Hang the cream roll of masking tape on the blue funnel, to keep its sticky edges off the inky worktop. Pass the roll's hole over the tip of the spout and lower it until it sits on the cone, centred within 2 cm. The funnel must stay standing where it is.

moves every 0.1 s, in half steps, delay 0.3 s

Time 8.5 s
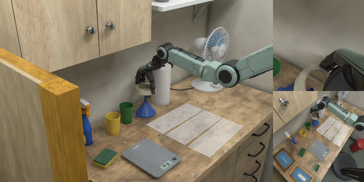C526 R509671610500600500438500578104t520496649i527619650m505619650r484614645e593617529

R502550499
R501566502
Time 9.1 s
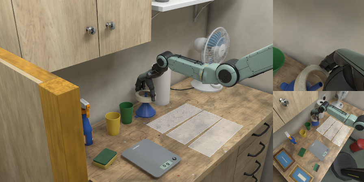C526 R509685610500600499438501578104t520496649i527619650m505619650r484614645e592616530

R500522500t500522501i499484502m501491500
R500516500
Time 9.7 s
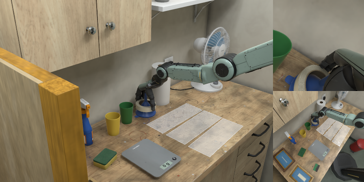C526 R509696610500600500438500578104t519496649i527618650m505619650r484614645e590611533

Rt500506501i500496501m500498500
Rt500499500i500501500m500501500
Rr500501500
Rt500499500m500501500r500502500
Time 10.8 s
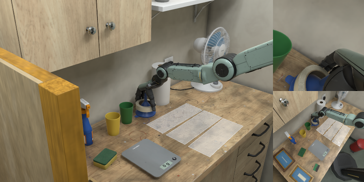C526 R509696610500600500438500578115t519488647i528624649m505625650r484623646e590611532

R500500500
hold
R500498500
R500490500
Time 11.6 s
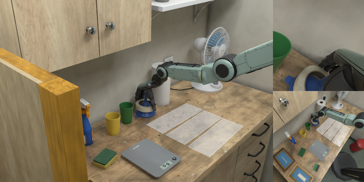C526 R509694610500600500438500578115t519486647i528625649m505625650r484626645e591612532

R507414492
R520434481
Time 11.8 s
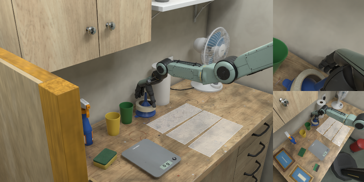C526 R509687610500600500438500578115t519487647i528625649m505625650r484626645e592616530

R533458468
R542472459
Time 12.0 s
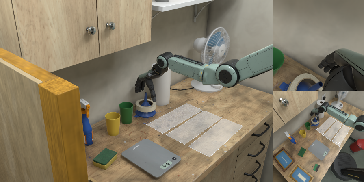C526 R509677610499600500438499578115t519487647i528625649m505625650r484626645e594618529

R551482450
R559492443
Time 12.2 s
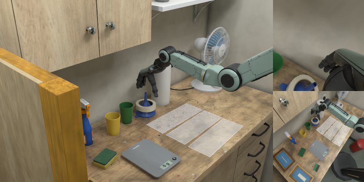C526 R514671605499600501438499578115t519487647i528625649m505625650r484626645e597623526

R557496444
R550498452
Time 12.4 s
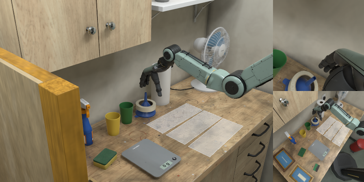C526 R520669599499600501438499578115t519487647i528625649m505625650r484626645e602630521

R536500464
R522502478
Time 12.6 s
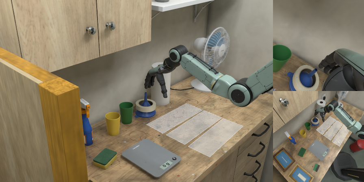C526 R525669594499600501438499578115t519487647i528625649m505625650r484626645e607636516

R509500491
R504502498
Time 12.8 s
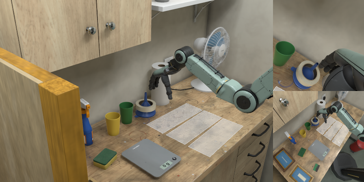C526 R529668590499600501438499578115t519487647i528625649m505625650r484626645e611639512

hold
R500500500
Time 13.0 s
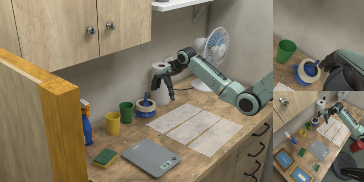C526 R530668589499600500438499578115t519487647i528625649m505625650r484626645e612640512

hold
hold
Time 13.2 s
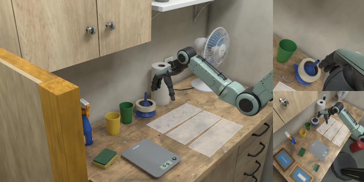C526 R530669589500600500438500578115t519487647i528625649m505625650r484626645e612640512

hold
hold
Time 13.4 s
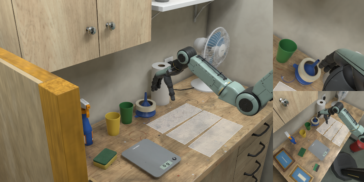C526 R530668589500600500438500578115t519487647i528625649m505625650r484626645e611639512

hold
hold
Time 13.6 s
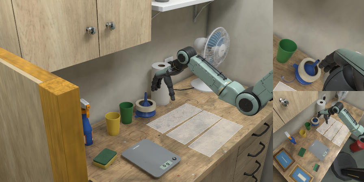C526 R530669589500600500438500578115t519487647i528625649m505625650r484626645e611639512

hold
hold
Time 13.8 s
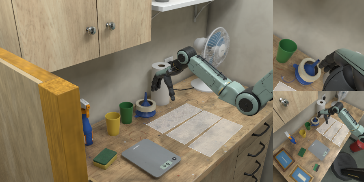C526 R530669589500600500438500578115t519487647i528625649m505625650r484626645e611639512

hold
hold
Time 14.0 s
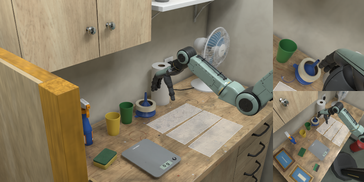C526 R530668589500600500438500578115t519487647i528625649m505625650r484626645e611639512

hold
hold
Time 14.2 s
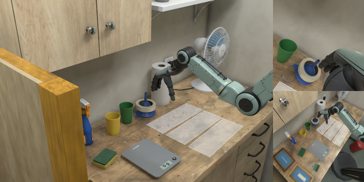C526 R530668589500600500438500578115t519487647i528625649m505625650r484626645e611639512

done
